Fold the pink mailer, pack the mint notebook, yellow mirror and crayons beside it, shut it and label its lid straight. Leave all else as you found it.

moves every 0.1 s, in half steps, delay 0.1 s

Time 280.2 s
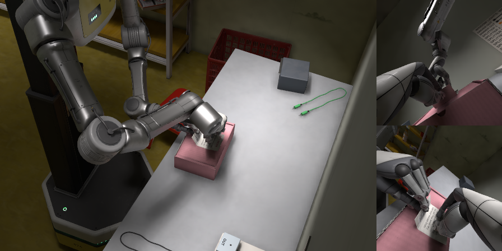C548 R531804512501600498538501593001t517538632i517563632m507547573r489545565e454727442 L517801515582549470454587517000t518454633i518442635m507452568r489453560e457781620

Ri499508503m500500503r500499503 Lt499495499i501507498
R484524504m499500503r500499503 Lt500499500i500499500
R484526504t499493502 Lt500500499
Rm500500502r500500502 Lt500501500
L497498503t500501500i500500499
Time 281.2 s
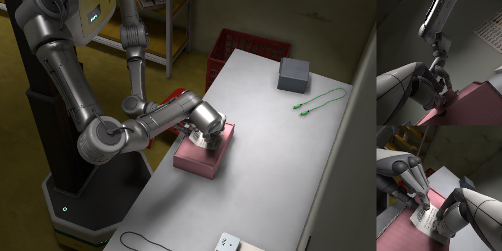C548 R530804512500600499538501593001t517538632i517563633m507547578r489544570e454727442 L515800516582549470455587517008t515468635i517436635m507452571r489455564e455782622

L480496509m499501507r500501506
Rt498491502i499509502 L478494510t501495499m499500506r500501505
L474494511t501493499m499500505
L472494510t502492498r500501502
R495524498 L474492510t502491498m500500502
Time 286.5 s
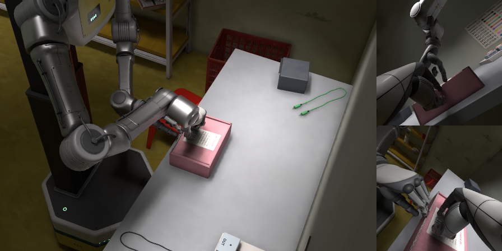C548 R513804518499600499540502592013t515529634i516571634m507547578r489544570e443731439 L501811523573561469444579523005t516465634i517434636m506453580r489457571e446782630

R496508501499500503500 Li501504498
R496502501t500499500i500502501m500500501 L499504504t500502500i501502498
R495472498t499496500i500506501 L481488524t499505500i500499498
R490438491500504500500t498489500i499513501r500500501 L463468550501502502500t499508500i500495499
R475432473501512496500t498486500i500515500m500500501 L475454571501508502500t498510500i499488501
R456452450499518492500t498488500i500511500 L501452585499514504500t498510500i499486501
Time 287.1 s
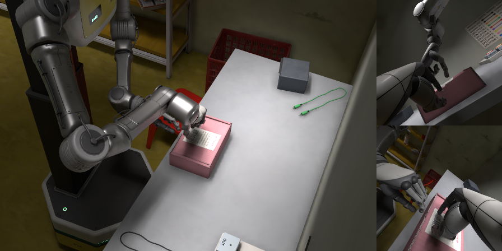C548 R512796516498600499542502591025t514522634i516580635m507547579r489544571e439727434 L497807529572562469443578525013t515471634i517431634m506453580r489457571e442782641

R447470432500522489500 L523454587500516506500t498511500i499487501
R444480422502524489500 L532456588500516506500t498511500i499489501
R443482421502526489500 L536458587500518506500i500492501
R443482421502528489500 L534458588500518506500i500496500
R442482421500528489500 L534456588499518504500e552440609
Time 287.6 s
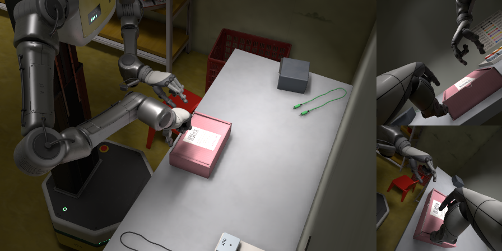C548 R499789497508600499560496580039t512513634i516588635m507547580r489544571e410719425 L503796551561567459442574534037t513486634i516412636m506453580r489457571e450772671

R442482421500526489500 L532458588499516504500e555430605
R445484424500524489500 L533460584499516504500
R451486435501522491500 L529464573500514506500
R467490457502516493500 L520476548499508504500
R480496475 L510488526500504500500
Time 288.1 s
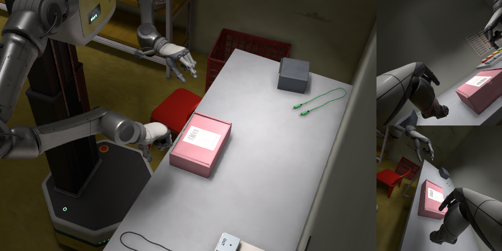C548 R485785479517599498575489565039t512513634i516588635m507547580r489544571e386708424 L511786572551571451444571543038t512487634i516411636m506453580r489457571e462754694

hold
L501500504
hold
hold
hold
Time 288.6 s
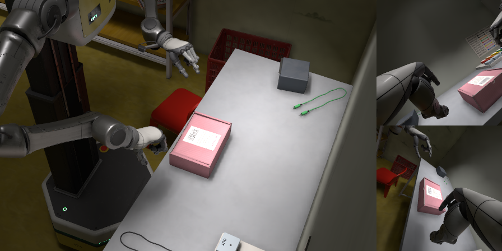C548 R484785477518598498576488563039t512513634i516588635m507547580r489544571e384707424 L512785574551570450445571544038t512487634i516411636m506453580r489457571e463753695

hold
R498498501500502500500 L496498501
L494498502
hold
L499500503
hold
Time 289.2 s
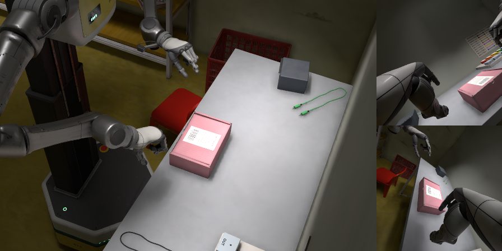C548 R484784476518598498577488563039t512513634i516588635m507547580r489544571e384707424 L512785574551570450444571544038t512487634i516411636m506453580r489457571e462753695

hold
hold
hold
hold
hold
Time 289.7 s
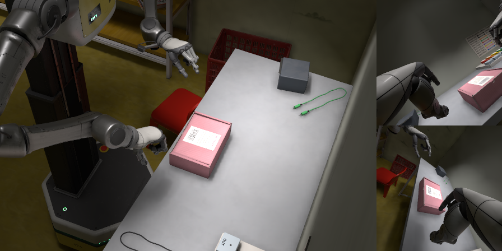C548 R484784476517598498577488563039t512513634i516588635m507547580r489544571e384707424 L512785574551570450445571544038t512487634i516411636m506453580r489457571e462753695

hold
hold
hold
hold
hold
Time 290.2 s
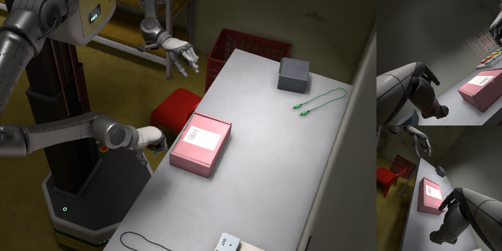C548 R484784476517598498577488563039t512513634i516588635m507547580r489544571e384707424 L512785574551570450445571544038t512487634i516411636m506453580r489457571e462753695

done
